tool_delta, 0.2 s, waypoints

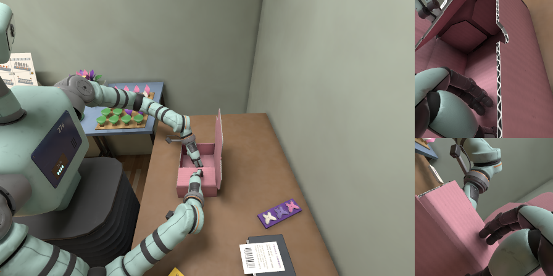R -39 638 427, 20 83 53, -1 -54 84, 53, tips 13 6 105, 17 72 105, 3 73 105. L -62 709 581, 9 100 2, -54 3 84, 26, tips 12 -20 104, 18 -59 105, 3 -58 105. Base. Camera 725, -1 68 73, 100 1 0

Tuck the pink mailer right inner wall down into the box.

R503498524513502492493t500505499i500496500m501497501 L501501509501501500502t504502501i500500500m500500500 B500500500
